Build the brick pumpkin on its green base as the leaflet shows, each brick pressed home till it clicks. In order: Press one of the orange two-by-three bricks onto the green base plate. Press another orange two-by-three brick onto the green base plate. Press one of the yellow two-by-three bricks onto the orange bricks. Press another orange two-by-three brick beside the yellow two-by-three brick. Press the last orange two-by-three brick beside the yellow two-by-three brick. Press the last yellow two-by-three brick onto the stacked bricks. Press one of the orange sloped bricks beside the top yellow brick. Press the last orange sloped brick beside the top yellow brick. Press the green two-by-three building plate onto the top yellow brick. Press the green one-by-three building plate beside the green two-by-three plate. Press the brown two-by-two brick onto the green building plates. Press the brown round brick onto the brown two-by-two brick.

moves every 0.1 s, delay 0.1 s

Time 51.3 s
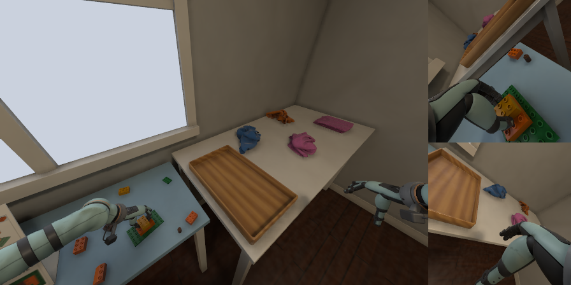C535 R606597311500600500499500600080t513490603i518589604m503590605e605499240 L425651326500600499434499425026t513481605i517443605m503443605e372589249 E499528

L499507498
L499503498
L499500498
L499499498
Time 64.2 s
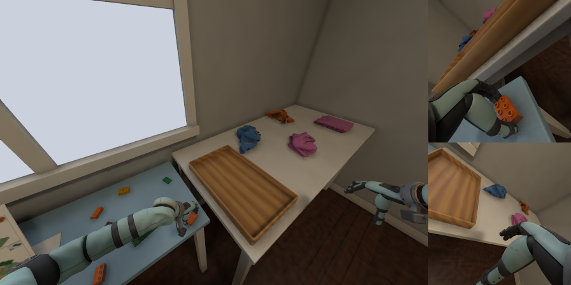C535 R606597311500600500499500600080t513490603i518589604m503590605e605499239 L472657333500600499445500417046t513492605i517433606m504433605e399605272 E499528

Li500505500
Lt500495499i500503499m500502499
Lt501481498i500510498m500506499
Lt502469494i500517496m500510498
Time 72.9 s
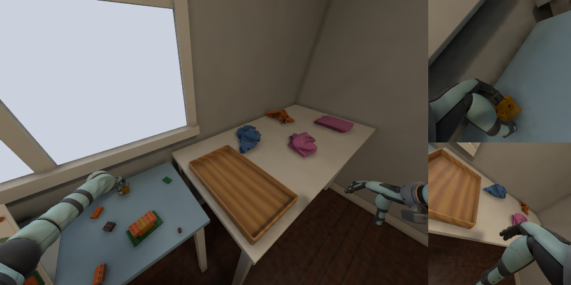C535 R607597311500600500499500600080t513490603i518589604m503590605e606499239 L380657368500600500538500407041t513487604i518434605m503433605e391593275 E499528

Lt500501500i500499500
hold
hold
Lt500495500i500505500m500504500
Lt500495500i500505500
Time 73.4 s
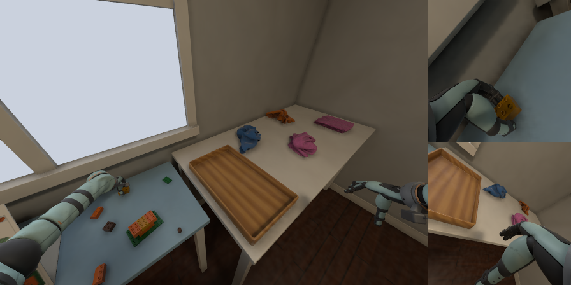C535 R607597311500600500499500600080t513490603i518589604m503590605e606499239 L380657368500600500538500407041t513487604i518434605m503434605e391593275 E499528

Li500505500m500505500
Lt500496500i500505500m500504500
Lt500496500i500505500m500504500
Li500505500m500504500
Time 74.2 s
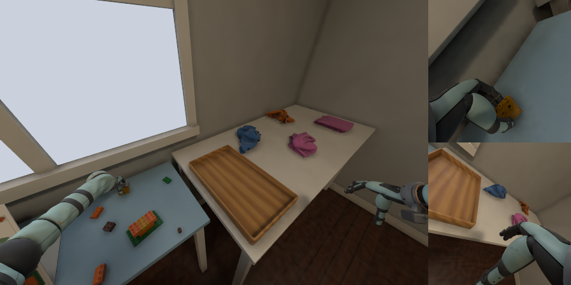C535 R607597311500600500499500600080t513490603i518589604m503590605e605499239 L380657368500600500538500407028t512482605i518442605m503440605e391593275 E499528

Li499516495
Li500517495m501509498
Lm500509498
hold
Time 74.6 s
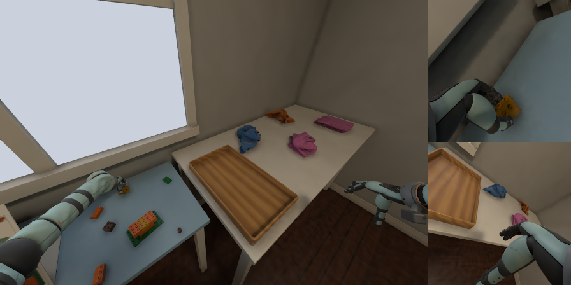C535 R607597311500600500499500600080t513490603i518589604m503590605e605499239 L380657368500600500538500407026t513480604i518442605m504441605e391593275 E499528

L500492498
L500483495
L500476485501502500500e478491482
L499473468501507500500
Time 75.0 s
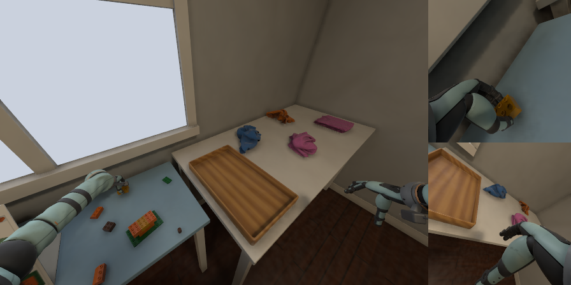C535 R607597311500600500499500600080t513490603i518589604m503590605e605499239 L380652366500600500538500407026t513480604i518442605m504441605e386591270 E499528

L504471461500513500500
L514467468499519499500
L526471473499523499500
L537484472499525499500
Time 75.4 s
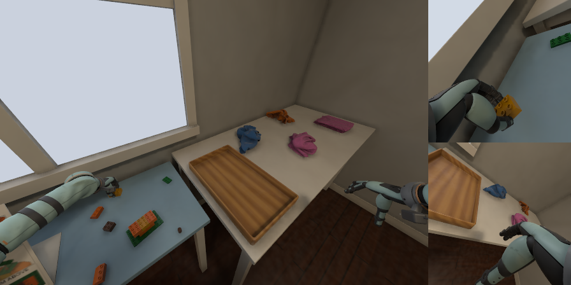C535 R607597311500600500499500600080t513490603i518589604m503590605e606499239 L384639353499600501516501401026t513480604i518442605m504441605e373583257 E499528

L543494470499525499500
L544498469500525499500
L544499468500525499500
L544499468499525499500
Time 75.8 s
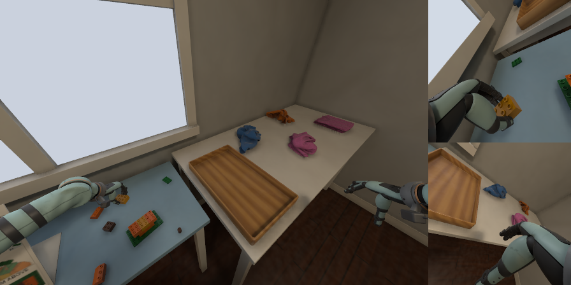C535 R607597311500600500499500600080t513490603i518589604m503590605e605498239 L402637340499600501479501402026t513480604i518442605m504441605e369580249 E499528

L544499469499525500500
L544501470500524499500
L535505476500522499500
L521511485499519499500
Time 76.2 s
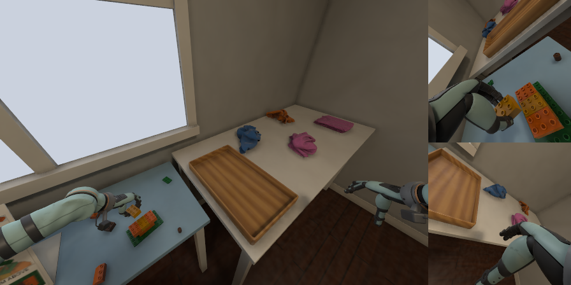C535 R607597311500600500499500600080t513490603i518589604m503590605e605499239 L421638327499600501445500416026t513480604i518442605m504441605e369580248 E499528

L510511493499513499500t504475492m500509497
hold
hold
hold
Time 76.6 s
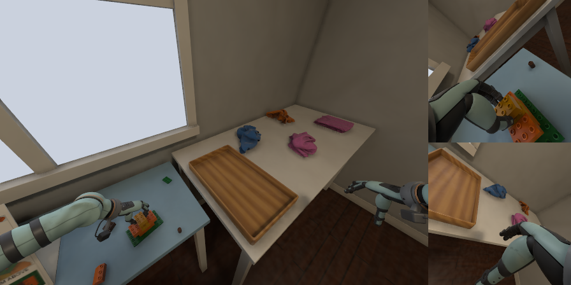C535 R607597311500600500499500600080t513490603i518589604m503590605e605499239 L425642324500600500433500426026t514480604i518442605m503441605e369581248 E499528

L500501499501500501500
L499504500502501502500
L500505500
L500503499
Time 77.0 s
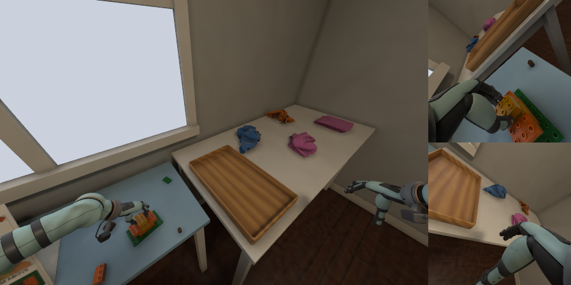C535 R607597311500600500499500600080t513490603i518589604m503590605e605499239 L424643325498600501433500426026t514480604i518442605m503441605e370582248 E499528

L500503499
L500503499
L500504499
L500507499
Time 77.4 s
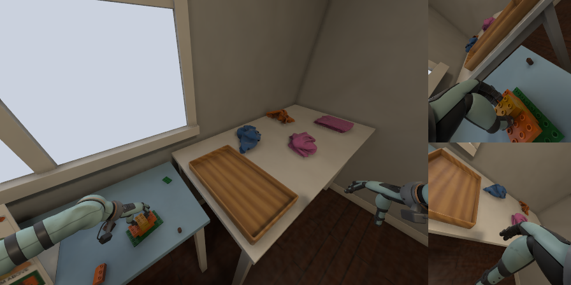C535 R607597311500600500499500600080t513490603i518589604m503590605e605499239 L424645325498600502433500426026t514480604i518442605m503441605e370583248 E499528

L500508499
L499509499
L499508499t501475492m500507498
L500507499
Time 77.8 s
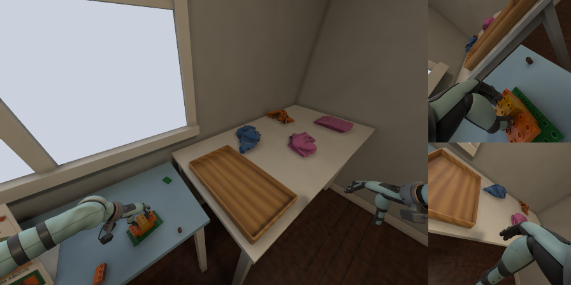C535 R606597311500600500499500600080t513490603i518589604m503590605e605499240 L424646325498600502433500426026t514480604i518442605m503442605e370584249 E499528

L499504499500500500500
L499500499
hold
L500500499
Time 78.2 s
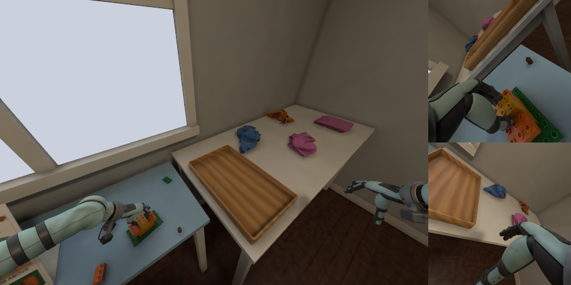C535 R606597311500600500499500600080t513490603i518589604m503590605e605499240 L424646325498600502433500426026t513480604i518442605m503441605e370584248 E499528

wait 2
L499499499t501481494i499513496m501506498
Lt500493498i500504499m500502499
L500499499t500501500i500499500m500499500
L500498499t500501500i500499500
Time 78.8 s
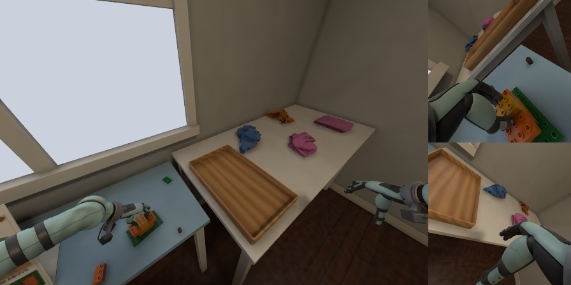C535 R606597311500600500499500600080t513490603i518589604m503590605e605499239 L424645324498600502433500426029t513482604i518441605m503440605e370583248 E499528

Lt500502500i500498500m500498500
L500497499t500502500i500498500m500498500
L500488499t500506500i500494500m500494500
L497478500500498501500t500510500i500489500m500489500
L484477503500493502500t500514500i500485500m500485500
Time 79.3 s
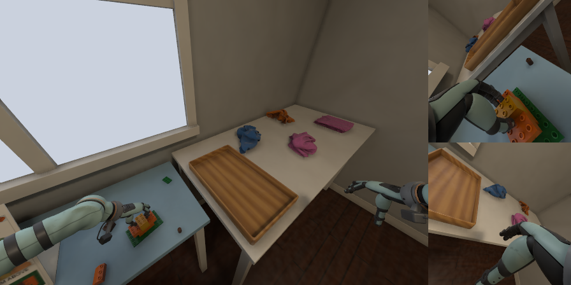C535 R607597311500600500499500600080t513490603i518589604m503590605e605498239 L424642324498600502433500426037t513486604i518436605m503436605e369580248 E499528

L469480507500488503500t500514500i500486500m500486500
L459487509501486504500
L454494510501485505500i499496500
L452498511501485505500
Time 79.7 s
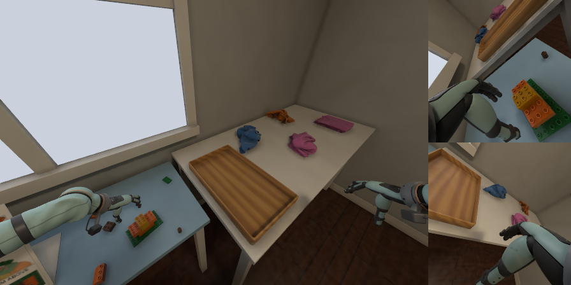C535 R607597311500600500499500600080t513490603i518589604m503590605e605499239 L410635328493600501448497415066t513500605i518421605m503421605e366573245 E499528

L452499511501486505500
L453499510502486506500
L453499510502485506500
L453500510502485505500
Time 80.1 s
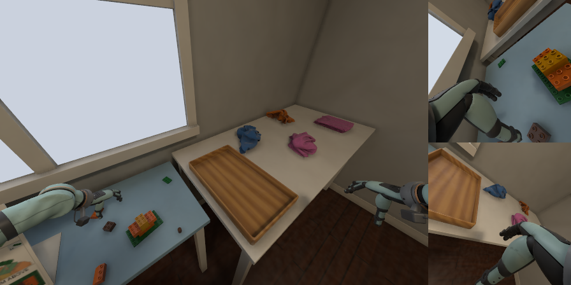C535 R607597311500600500499500600080t513490603i518589604m503590605e605499239 L388635333485599501468496405068t513502604i517421605m503420605e365570244 E499528

L454504510503485505500
L462516509503486506500
L471526507503486506500
L484527503503488505500
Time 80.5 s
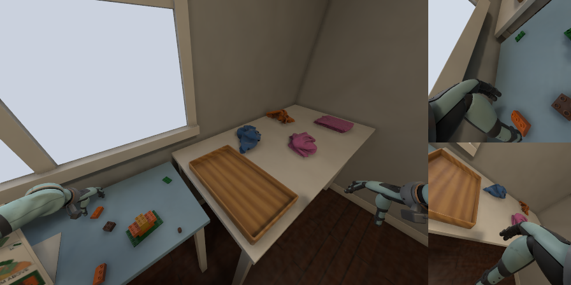C535 R607597311500600500499500600080t513490603i518589604m503590605e605499239 L370641338478598500490498401068t513502604i517421605m503420605e367576246 E499528

L496522500502491504500
L501512500502495502500
hold
L501499499
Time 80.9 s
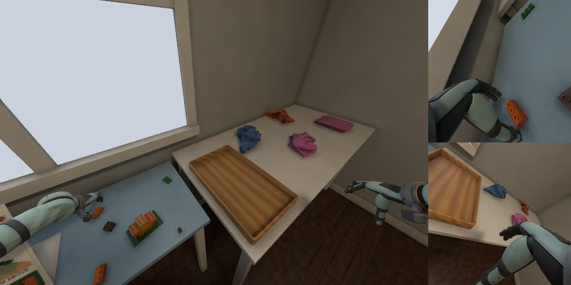C535 R607597311500600500499500600080t513490603i518589604m503590605e605498239 L367649338474597500501500400068t513502604i517421605m503420605e369582246 E499528

hold
hold
hold
L500504500t500494500i500504500m500505500
L499510501499500500500
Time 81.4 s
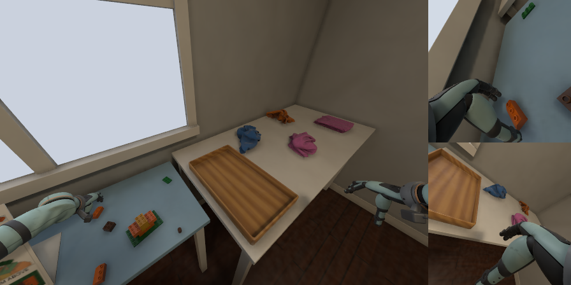C535 R607597311500600500499500600080t513490603i518589604m503590605e605499239 L367649338474597500501501400068t513501604i517421605m503421605e369583246 E499528

L498514501i500504500m500505500
L498514501t499495500i500504500m500505500
L498511500t499495500i500504500m500505500
L498506499t500495500i500504500m500505500
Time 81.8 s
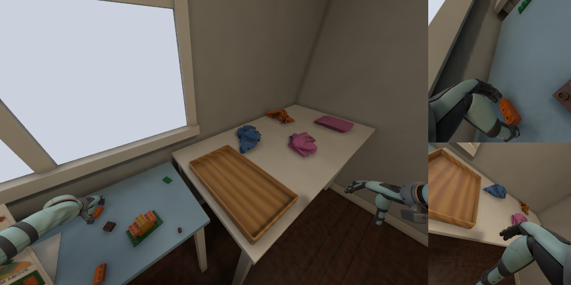C535 R607597311500600500499500600080t513490603i518589604m503590605e605499239 L366656339474597499501499400056t513495604i517426605m503427605e372586248 E499528

L499503499t500495500i500504500m500505500
Lt500495500i500505500m500505500
Lt500495500i500505500m500505500
Lt500501500i500505500m501500500
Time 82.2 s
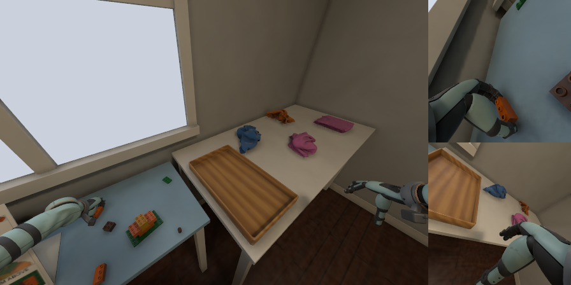C535 R607597311500600500499500600080t513490603i518589604m503590605e605499239 L365657339474597499501500400046t513490604i517431605m503432605e372587248 E499528

L500497499t500501500i501500500
L500494499t501488499i500507499m500504499
L500489499500502500500t502474495i500514497m500509498
L501484499500504500500t503466490i499520495m500512497
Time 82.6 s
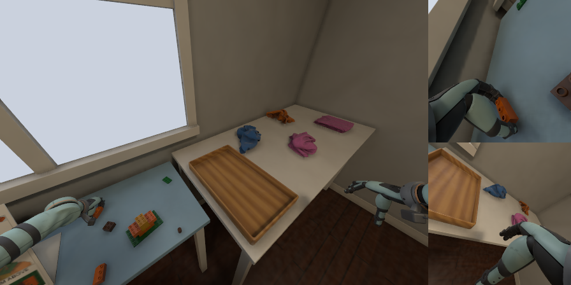C535 R607597311500600500499500600080t513490603i518589604m503590605e605499239 L365656339474597499501499400044t513489605i518433605m504433605e371585248 E499528

L501479499500509500500t502468491
L501477499500515500500t502467490i499522495m500513497
L502476498500518500500
L504477498500518500500
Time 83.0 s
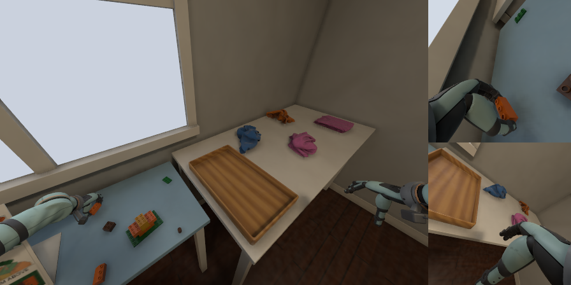C535 R607597311500600500499500600080t513490603i518589604m503590605e605499239 L366647339474596504484499401041t513487604i517434605m503433605e367576246 E499528

L506478498500517499500
L508480498500517499500
L513482497500518500500
L518484496500519500500
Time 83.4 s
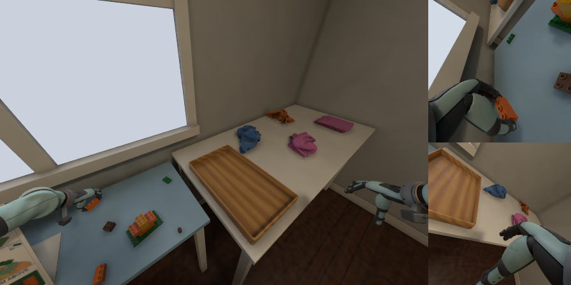C535 R607597311500600500499500600080t513490603i518589604m503590605e606499239 L369639339476597510458499409041t513487604i517434605m503433605e366569245 E499528

L522487495500521500500
L526490494500524499500
L530494494500526499500
L532497494500526500500
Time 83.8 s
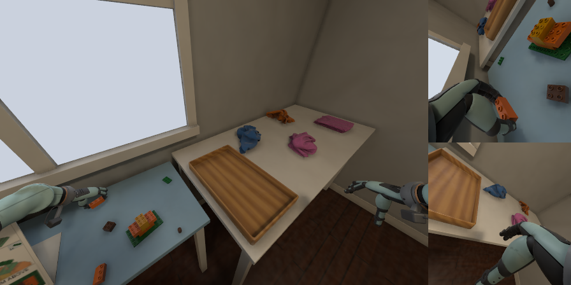C535 R607597311500600500499500600080t513490603i518589604m503590605e605499239 L379634337481597518430500428041t513487604i517433605m503433605e366570245 E499528

L532498494500526500500
L533498494499527499500
L533498494499527499500
L532499494500527500500
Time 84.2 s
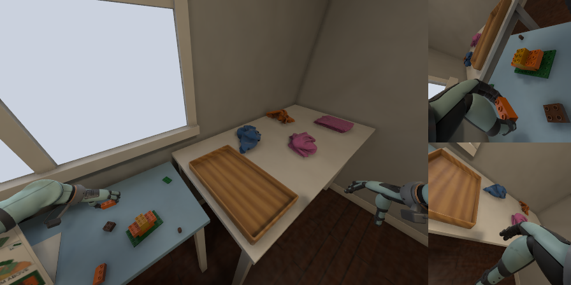C535 R607597311500600500499500600080t513490603i518589604m503590605e605499239 L394634335490597523408500462041t513487604i517433605m503433605e368575248 E499528

L532499494500526500500
L532498494500526500500
L532498494500527499500
L532499494499527499500t501468490
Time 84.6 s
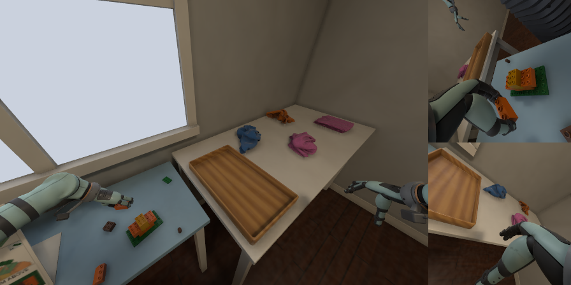C535 R607597311500600500499500600080t513490603i518589604m503590605e605499239 L408634332500597526400499502041t513487604i517433605m503433605e371580256 E499528

L532499494499526500500
L532499494500526500500
L530501495500526500500
L527504495500525500500
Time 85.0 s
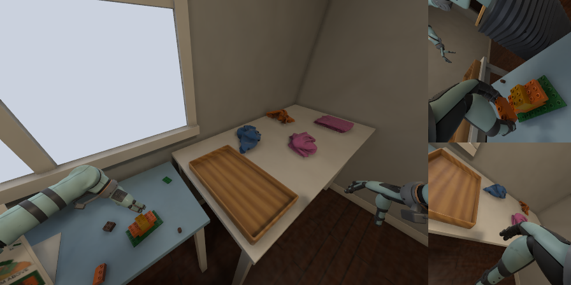C535 R607597311500600500499500600080t513490603i518589604m503590605e605499239 L423634330510597523409500542041t512488604i517434605m503433605e378583265 E499528

L517507497499521500500
L506510499499516500500
L501506499500509499500
hold
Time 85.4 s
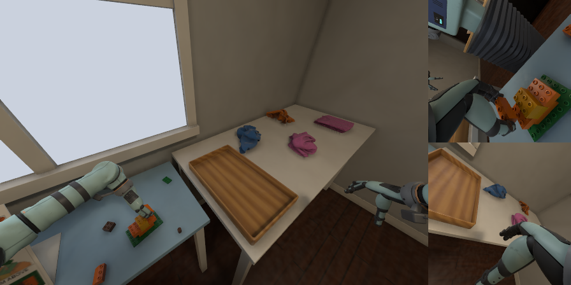C535 R606597311500600500499500600080t513490603i518589604m503590605e605499239 L429638329517597518425500566041t512488604i517434605m503433605e383585271 E499528

L499499499
L499499499500500501500
hold
L500499499
